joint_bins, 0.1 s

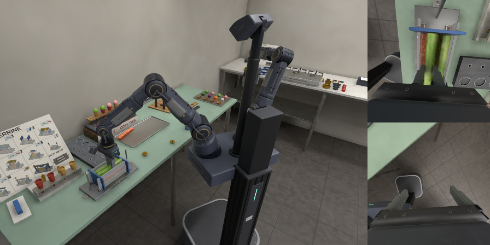R joints 7 5 -11 88 -18 81 -16, 386 -406 315, 0 0 -100, 0 -100 0, 110. L joints 74 23 -2 87 -4 51 45, 168 656 99, 1 -1 -100, 88 48 0, 20. Torso joints 581. Base. Camera -797 742 888, 77 -40 -50, -44 -90 3

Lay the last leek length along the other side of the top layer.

128 128 128 128 128 128 128 255 128 129 128 129 128 125 128 0 128 128 128 128
